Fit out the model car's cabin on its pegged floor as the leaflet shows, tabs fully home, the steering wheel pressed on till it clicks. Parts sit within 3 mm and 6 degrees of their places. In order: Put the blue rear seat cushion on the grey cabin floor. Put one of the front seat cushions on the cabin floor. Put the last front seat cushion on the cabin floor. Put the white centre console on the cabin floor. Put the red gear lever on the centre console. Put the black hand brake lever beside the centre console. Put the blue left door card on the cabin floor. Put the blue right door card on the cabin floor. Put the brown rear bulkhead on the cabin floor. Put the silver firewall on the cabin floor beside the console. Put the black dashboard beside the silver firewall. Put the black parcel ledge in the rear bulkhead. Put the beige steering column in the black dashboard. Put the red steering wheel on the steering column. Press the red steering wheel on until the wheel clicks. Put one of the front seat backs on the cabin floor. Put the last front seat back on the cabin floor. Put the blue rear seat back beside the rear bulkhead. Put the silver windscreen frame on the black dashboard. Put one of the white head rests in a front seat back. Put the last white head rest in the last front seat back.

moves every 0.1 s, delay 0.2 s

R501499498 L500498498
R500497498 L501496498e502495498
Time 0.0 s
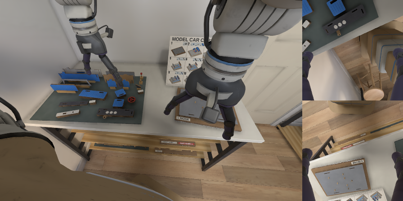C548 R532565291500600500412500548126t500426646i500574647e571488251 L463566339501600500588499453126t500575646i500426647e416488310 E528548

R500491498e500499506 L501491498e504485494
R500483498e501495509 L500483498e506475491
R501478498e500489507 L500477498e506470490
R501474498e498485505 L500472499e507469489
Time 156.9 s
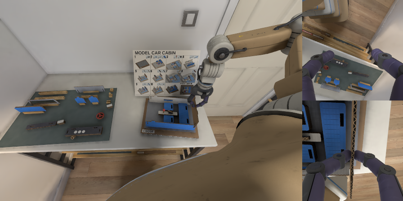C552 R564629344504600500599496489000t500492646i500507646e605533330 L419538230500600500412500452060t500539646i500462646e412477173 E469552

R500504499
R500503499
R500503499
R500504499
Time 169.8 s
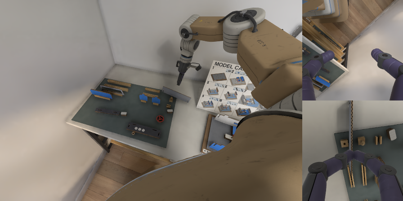C552 R548627385497600493456492411000t500495645i500507646e565538346 L420537229500600500412500452060t500539646i500462646e412478171 E469552

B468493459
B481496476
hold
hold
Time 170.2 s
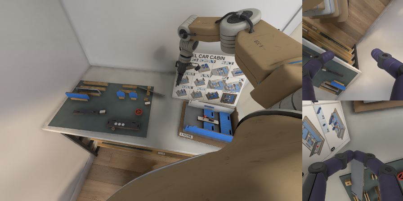C552 R547627386497600493456492411000t500495645i500507646e566538345 L419538230500600500412500452060t500539646i500462646e411477174 E469552

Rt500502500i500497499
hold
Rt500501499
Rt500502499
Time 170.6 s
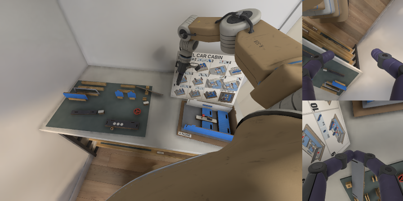C552 R548627385497600492456492411000t500495646i500508646e569538343 L419538230500600500412500452060t500539646i500462646e413477173 E469552

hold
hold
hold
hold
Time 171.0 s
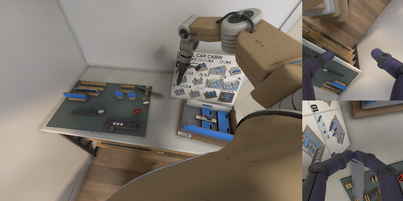C552 R548627385497600493456492411000t500494646i500508646e569538343 L419538230500600500412500452060t500539646i500462646e412477173 E469552

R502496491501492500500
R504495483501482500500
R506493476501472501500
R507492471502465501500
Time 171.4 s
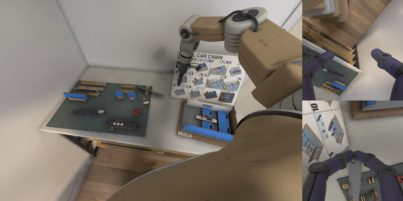C552 R549626383498600493464493407000t500494646i500508646e572537343 L420538230500600500412500452060t500539646i500462646e412477172 E469552

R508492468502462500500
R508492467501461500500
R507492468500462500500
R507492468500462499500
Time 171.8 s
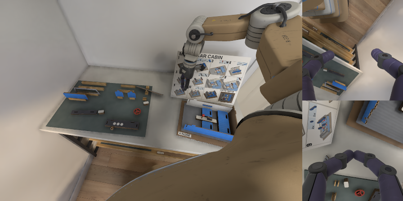C552 R552624371500600496516496401000t500494646i500508646e585533340 L419538230500600500412500452060t500539646i500462646e412477173 E469552

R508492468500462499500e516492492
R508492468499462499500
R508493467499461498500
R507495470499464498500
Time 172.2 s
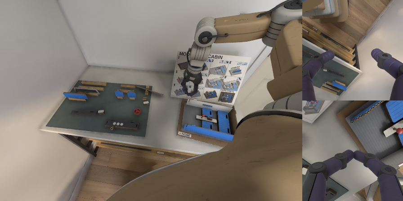C552 R555620357503600498568496426000t500494646i500508646e594530336 L419537230500600500412500452060t500539646i500462646e412477173 E469552

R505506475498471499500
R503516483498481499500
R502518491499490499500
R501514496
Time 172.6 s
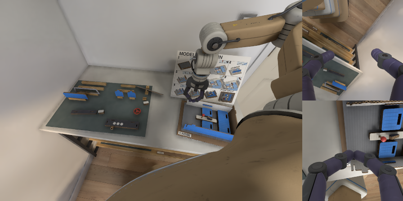C552 R557621346506600499594494466000t500494646i500508646e599530334 L419537230500600500412500452060t500539646i500462646e413477173 E469552

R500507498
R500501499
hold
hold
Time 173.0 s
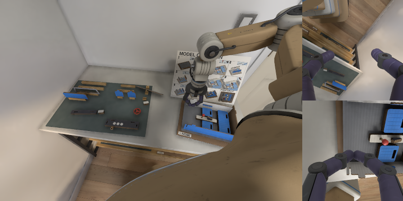C552 R558627345507600499596493472000t500494646i500508646e598532334 L419537230500600500412500452060t500539646i500462646e413477173 E469552

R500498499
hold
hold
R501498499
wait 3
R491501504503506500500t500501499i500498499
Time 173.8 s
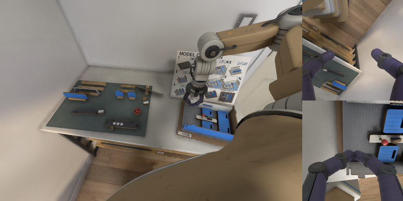C552 R558627345507600499596493472000t500494646i500508646e598532334 L419537230500600500412500452060t500539646i500462646e413477173 E469552

R482503509507514499500t500495500i500503500
R472505515511523498500t500488500i500509500
R464507520514529498500t500487500i500511500e450500518
R460508523516532500500
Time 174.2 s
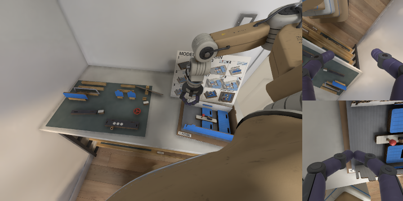C552 R553628348508600504591494458001t500492646i500509646e594533336 L419537230500600500412500452060t500539646i500462646e413477173 E469552

R459508523518532502500i500504500
R460509522518532503500t500499500
R461508522518531504500
R460508523519530506500
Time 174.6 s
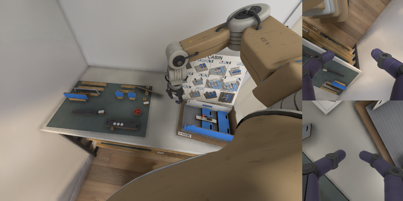C552 R536633359515596522561509421021t500481646i500518646e572535343 L419538230500600500412500452060t500539646i500462646e412477173 E469552

R460509523520530508500e442513491
R460509523520530509500e443513486
R461507525521529510500
R461508525521527512500
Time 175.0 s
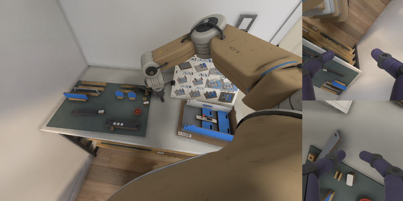C552 R519637370521589540518536409021t500481646i500518646e548541342 L420538230500600500412500452060t500539646i500462646e412477173 E469552

R464510524521525512500
R475513522516519510500
R489514520511511507500
R498512516506505504500
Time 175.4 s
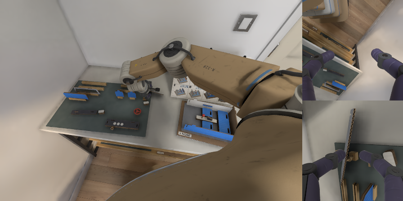C552 R503642381527579554476560424021t500481646i500518646e526552332 L420538230500600500412500452060t500539646i500462646e413477173 E469552

R503508510
R504503506
hold
R502499500501500500500
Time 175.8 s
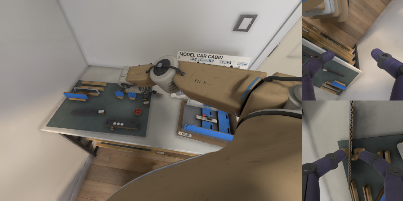C552 R502647387528577558468564430021t500481646i500518646e519561324 L420538230500600500412500452060t500539646i500462646e413477173 E469552

hold
hold
hold
hold
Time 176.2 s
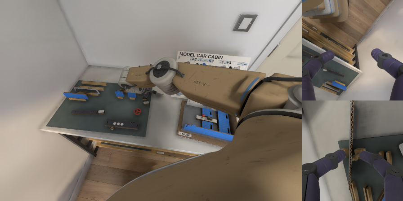C552 R502647388528576558468565431021t500481646i500518646e519562323 L420538230500600500412500452060t500539646i500462646e413477173 E469552

R503498499
R504498499
R504498499
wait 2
R503502503499499501500
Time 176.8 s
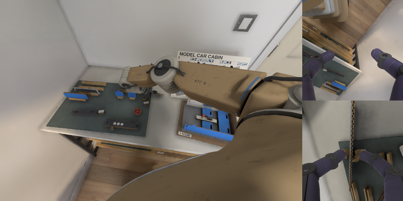C552 R502647388528576559468565431021t500481646i500518646e520561324 L420538230500600500412500452060t500539646i500462646e413477173 E469552

R505505507498499502500
R505507508
R505508508
R503506506500500501500
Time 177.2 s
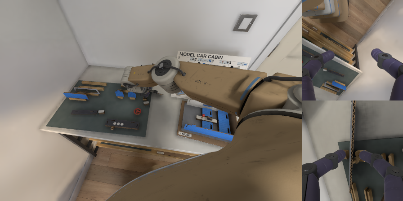C552 R503648390526577558468563430021t500481646i500518646e521562325 L420538230500600500412500452060t500539646i500462646e413477173 E469552

R504504504
R505502501
hold
hold
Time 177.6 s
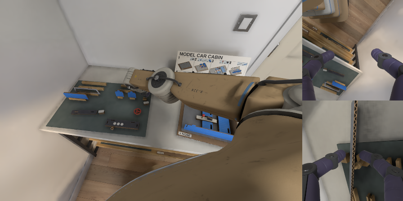C552 R504651393525578557467562429021t500481646i500518646e518569319 L420538230500600500412500452060t500539646i500462646e413477173 E469552

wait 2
R502498498
hold
R502498497
Re497502497
